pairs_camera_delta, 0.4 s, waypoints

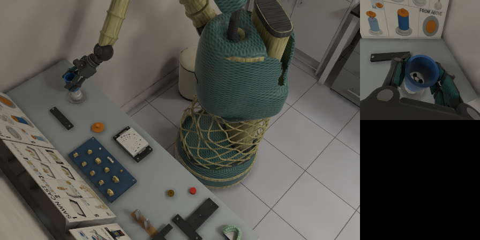R -515 -178 1614, -76 55 34, -33 -78 53, 54. Base. Camera 1361, 3 -57 -82

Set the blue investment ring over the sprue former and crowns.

position x=-1 y=+21 z=+31 rotation rx=-0.1 ry=-0.1 rz=-0.1 grip=-6 | base forward=+0 left=+0 turn_left=+0.0
